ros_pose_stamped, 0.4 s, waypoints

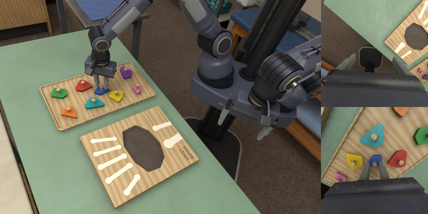R 324 -567 49, -1 0 -100, 17 -99 0, 26. L 445 -38 240, 0 0 -100, 0 -100 0, 110. Base. Camera 946 -198 787, -64 -11 -76, -35 93 16
right_pose: {position: {x: 0.3241, y: -0.5669, z: 0.0486}, orientation: {x: -0.997, y: -0.083, z: 0.004, w: 0.001}}
right_gripper: {position: 0.0261}
left_pose: {position: {x: 0.4447, y: -0.0376, z: 0.2395}, orientation: {x: -1.000, y: 0.000, z: 0.001, w: 0.001}}
left_gripper: {position: 0.1100}
base: {forward: 0.0000, left: 0.0000, turn_left: 0.000}

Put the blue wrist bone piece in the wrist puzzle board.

right_pose: {position: {x: 0.3243, y: -0.5670, z: 0.0365}, orientation: {x: -0.997, y: -0.083, z: 0.003, w: 0.000}}
left_pose: {position: {x: 0.4445, y: -0.0374, z: 0.2396}, orientation: {x: -1.000, y: 0.000, z: 0.001, w: 0.001}}
